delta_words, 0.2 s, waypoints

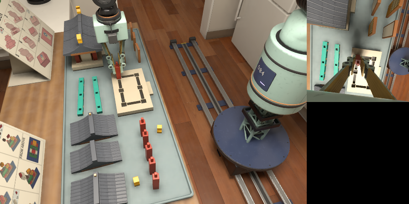R -163 680 776, 0 100 0, 97 0 23, 19. Camera 771, 0 76 65, 100 0 0

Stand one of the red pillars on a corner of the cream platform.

R down 3 tipaway 0 close 8
